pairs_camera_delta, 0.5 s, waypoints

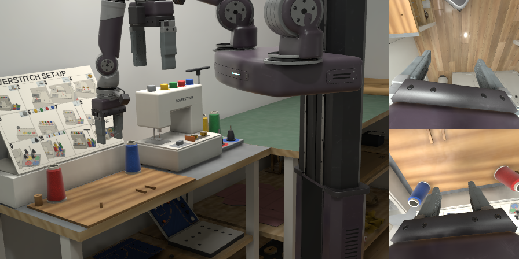R -256 23 1581, 0 97 26, -61 20 -76, 58. L -85 -141 1085, 3 97 22, 63 15 -76, 94. Base. Camera 537, -3 -97 -23

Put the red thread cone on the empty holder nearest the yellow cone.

R: position x=-140 y=+47 z=-97 rotation rx=+3.1 ry=-1.5 rz=+4.3 | L: position x=+0 y=+0 z=-1 rotation rx=+0.1 ry=+0.0 rz=+0.0 | base forward=+0 left=+0 turn_left=+0.0
